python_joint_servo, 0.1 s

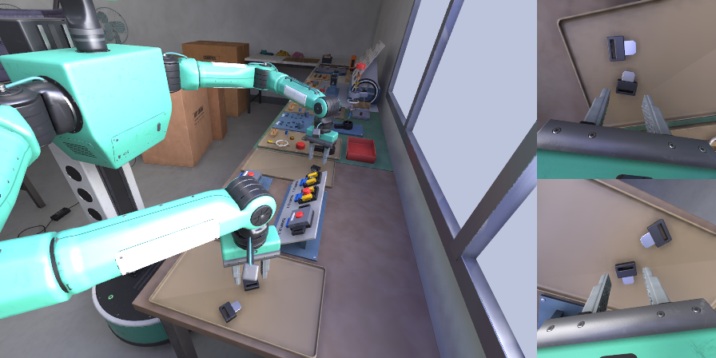R joints 81 49 -87 98 -97 87 108, 604 -268 49, 0 0 -100, -85 -52 0, 48. L joints 84 44 -89 82 86 -85 -71, 676 297 51, 0 -1 -100, -94 33 0, 48. Torso joints 565. Base. Camera 720 -558 521, -23 79 -57, 96 29 3
right.servo_j([1.405, 0.848, -1.512, 1.719, -1.693, 1.523, 1.891])
right.gripper.move(0.048)
left.servo_j([1.459, 0.763, -1.558, 1.433, 1.505, -1.491, -1.236])
left.gripper.move(0.048)
torso.move(0.565)
base.move(0.000, 0.000, 0.000)

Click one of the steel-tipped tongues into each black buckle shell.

right.servo_j([1.399, 0.847, -1.513, 1.715, -1.700, 1.516, 1.887])
left.servo_j([1.450, 0.762, -1.560, 1.430, 1.495, -1.481, -1.241])
